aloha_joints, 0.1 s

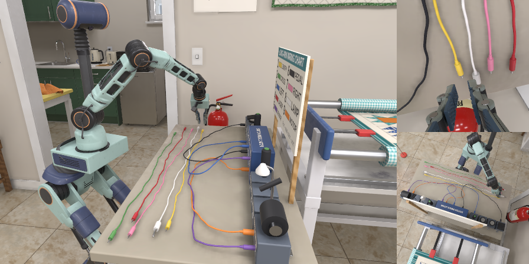R joints -15 39 43 93 -1 39 -57, 365 509 79, -13 48 -87, -96 -27 -1, 21. Torso joints 234. Base. Camera 918 -838 548, -37 86 -35, 92 39 0
[-0.266, 0.686, 0.753, 1.620, -0.021, 0.684, -1.003, 0.15, 0.234, 0.000, 0.000, 0.000]

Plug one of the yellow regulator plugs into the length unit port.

[-0.274, 0.698, 0.747, 1.618, -0.027, 0.673, -1.001, 0.15, 0.234, 0.000, 0.000, 0.000]
